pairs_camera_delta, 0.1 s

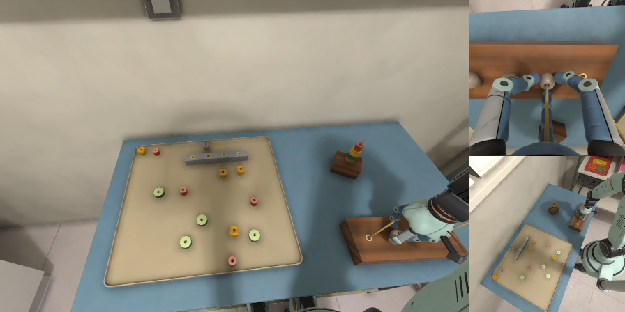R 455 213 581, 0 62 78, -89 -35 28, 29, tips 0 -22 146, 19 11 147, -20 11 147. Base. Camera 1469, 0 -62 -79

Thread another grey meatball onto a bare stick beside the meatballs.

position x=+0 y=+0 z=+0 grip=+9 thumb thumb_x=+0 thumb_y=-4 thumb_z=+0 index index_x=+4 index_y=+3 index_z=+0 middle middle_x=-3 middle_y=+2 middle_z=+0 | base forward=+0 left=+0 turn_left=+0.0
